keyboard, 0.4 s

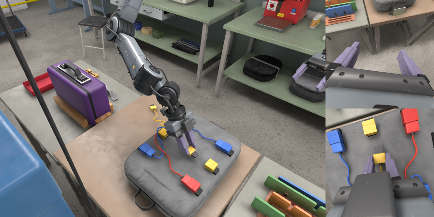R 92 615 482, 35 86 -36, -72 0 -70, 29. L 600 527 757, -63 66 -42, -45 13 88, 94. Base. Camera 747, 0 67 75, 100 0 0

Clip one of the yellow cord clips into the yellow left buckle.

R> d22 f10 s10 q3 x29
